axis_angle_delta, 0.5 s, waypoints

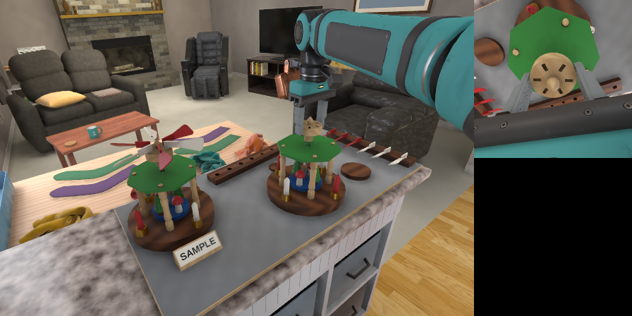R 516 -320 1081, 0 -1 -100, 25 97 -1, 61. Camera 177 256 1350, 64 -60 -48, -70 -71 -5

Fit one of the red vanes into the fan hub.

position: 0.0 0.0 1.2; rotation: 0.71 0.70 0.03 0.1; gripper: 7.6
